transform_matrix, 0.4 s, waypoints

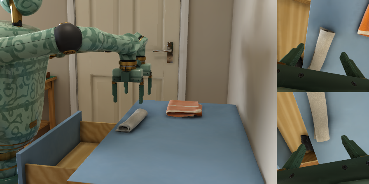R 538 48 924, 1 0 -100, 100 -1 1, 91. L 541 220 923, 0 1 -100, 100 0 0, 91. Base. Camera 819 -1166 1217, -19 96 -21, 98 20 1
right matrix: 0.010 1.000 0.007 0.538 1.000 -0.010 0.000 0.048 0.000 0.007 -1.000 0.924; gripper: 0.091
left matrix: -0.001 1.000 -0.002 0.541 1.000 0.001 0.007 0.220 0.007 -0.002 -1.000 0.923; gripper: 0.091
base: 0.000 0.000 0.000

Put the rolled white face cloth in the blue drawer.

right matrix: 0.087 0.996 0.009 0.534 0.996 -0.087 0.000 0.057 0.001 0.009 -1.000 0.859
left matrix: 0.078 0.997 -0.001 0.548 0.997 -0.078 0.007 0.230 0.007 -0.002 -1.000 0.859
